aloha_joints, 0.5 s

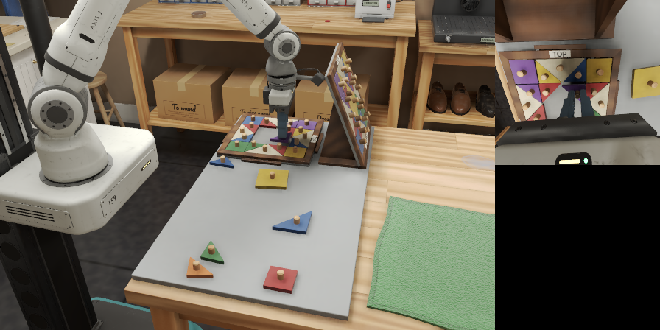R joints -33 30 110 0 40 27, 483 269 957, 0 0 -100, 10 -99 0, 11. Torso joints 538. Base. Camera 752 -755 1504, -29 80 -52, 95 31 -5
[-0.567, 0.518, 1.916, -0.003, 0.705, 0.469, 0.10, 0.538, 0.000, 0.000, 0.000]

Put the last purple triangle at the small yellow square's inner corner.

[-0.563, 0.540, 1.921, -0.003, 0.678, 0.465, 0.00, 0.538, 0.000, 0.000, 0.000]
